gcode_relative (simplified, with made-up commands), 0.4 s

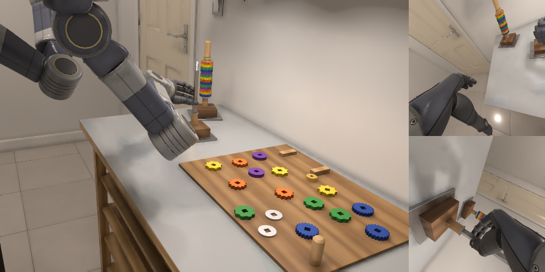R 638 -196 128, 70 -63 -33, 62 77 -14, 7, tips 15 32 124, 20 55 126, 4 54 125, -13 50 121, -27 49 109. L 489 163 240, 0 0 -100, -100 0 0, 96, tips 15 12 123, 21 -106 124, 4 -106 125, -13 -107 122, -28 -104 102. Base. Camera -504 -727 501, 86 36 -37, 40 -91 5

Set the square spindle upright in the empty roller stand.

T1 G91 G1 X0.4 Y0.7 Z-7.1 A-0.3 B0.3 C-0.1 S0.0
